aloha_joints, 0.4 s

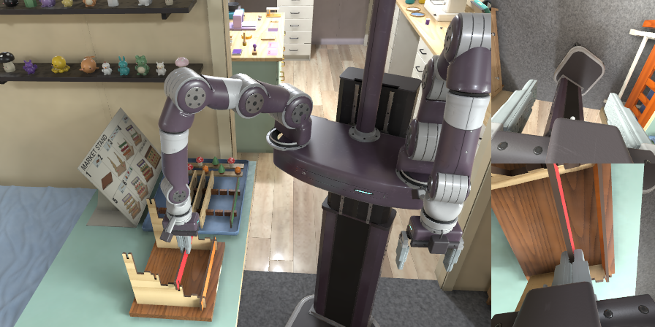R joints 28 63 -6 116 4 7 123, 383 -361 147, 1 1 -100, -42 91 0, 5. L joints 17 1 28 135 -1 16 9, 270 252 312, 0 0 -100, 43 -90 0, 94. Torso joints 950. Base. Camera 999 246 1054, -69 -43 -59, -51 86 -4
[0.296, 0.015, 0.491, 2.359, -0.011, 0.277, 0.163, 1.00, 0.496, 1.104, -0.111, 2.020, 0.064, 0.125, 2.146, 0.05, 0.950, 0.000, 0.000, 0.000]

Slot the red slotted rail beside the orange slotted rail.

[0.294, 0.017, 0.491, 2.356, -0.012, 0.279, 0.166, 1.00, 0.497, 1.116, -0.108, 2.011, 0.076, 0.116, 2.134, 0.00, 0.950, 0.000, 0.000, 0.000]
